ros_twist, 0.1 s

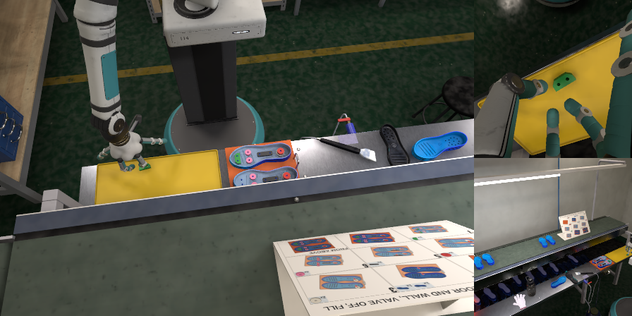R 453 -280 63, 1 0 -100, 99 14 1, 33, tips 0 -25 146, 112 -36 130, 14 20 146, -14 19 146, -113 -36 129. Base. Camera 962 6 1035, -43 6 -90, 14 99 0

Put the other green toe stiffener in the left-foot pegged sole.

twist: {linear: {x: 0.020, y: 0.043, z: -0.106}, angular: {x: 0.00, y: 0.01, z: -0.04}}
gripper: {position: 0.033}
thumb: {thumb_x: 0.000, thumb_y: 0.000, thumb_z: 0.000}
index: {index_x: 0.000, index_y: 0.000, index_z: 0.000}
middle: {middle_x: 0.000, middle_y: 0.000, middle_z: 0.000}
ring: {ring_x: 0.000, ring_y: 0.000, ring_z: 0.000}
little: {little_x: 0.000, little_y: 0.000, little_z: 0.000}
cmd_vel: {linear: {x: 0.000, y: 0.000}, angular: {z: 0.00}}
